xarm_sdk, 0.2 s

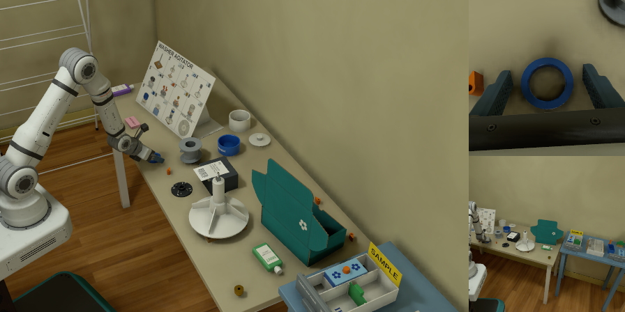R 620 34 16, 68 4 -73, 6 -100 0, 79. Base. Camera -398 -1410 1409, 56 54 -62, 70 -71 1
arm.set_servo_cartesian([619.7, 34.3, 15.9, -179.6, -43.2, 2.9])
arm.set_gripper_position(608)
base.move(0.0, 0.0, 0.0)

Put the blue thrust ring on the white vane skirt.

arm.set_servo_cartesian([619.9, 34.3, 16.5, -180.1, -43.5, 3.3])
arm.set_gripper_position(361)
